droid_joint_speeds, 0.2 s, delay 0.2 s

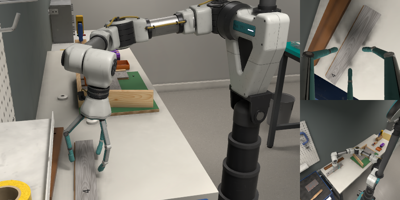R joints 84 11 -84 71 -107 89 70, 607 67 36, 15 -3 -99, -97 18 -15, 90, tips 0 -51 199, 44 26 199, -44 26 199. Torso joints 411. Base. Camera 783 961 614, -35 -85 -40, -93 37 1

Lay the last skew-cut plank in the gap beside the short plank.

[-0.03, -0.01, -0.01, -0.02, -0.02, -0.03, -0.01, 0.49, 0.000, 0.000, 0.000, 0.000, 0.000, 0.000, 0.000, 0.000, 0.000, 0.000, 0.000, 0.000, 0.00]
